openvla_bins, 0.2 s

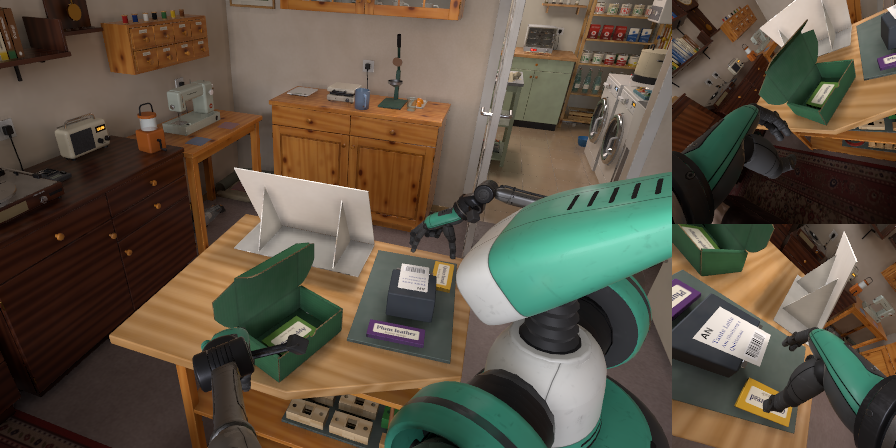R 270 74 1234, -4 87 49, -94 -20 29, 92, tips 15 -7 124, 24 100 126, 6 101 125, -10 40 66, -21 39 59. L -162 263 783, 0 76 65, 29 62 -73, 30, tips 14 -24 124, 24 -69 125, 6 -69 125, -10 -40 66, -21 -39 60. Base. Camera 791, 3 -87 -49

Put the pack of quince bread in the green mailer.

147 128 148 129 124 127 245 128 128 128 128 128 128 128 128 128 128 128 128 128 128 128 128 128 128 128 128 128 81 128 128 128 128 128 128 128 128 128 128 128 128 128 128 128 128 128 128
